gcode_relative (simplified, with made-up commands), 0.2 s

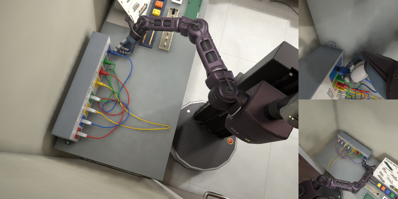R 98 -686 869, 97 -23 4, 5 3 -100, 8, tips 12 25 104, 13 53 105, 5 38 53, -9 36 47, -18 35 43. Base. Camera 474 -284 1915, -26 -11 -96, -59 80 6

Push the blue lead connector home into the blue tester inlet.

G91 G1 X1.6 Y-5.2 Z1.2 A0.0 B0.0 C0.0 S0.0
M100 (thumb) 0.4 -3.8 3.4
M100 (index) -0.9 3.2 3.0
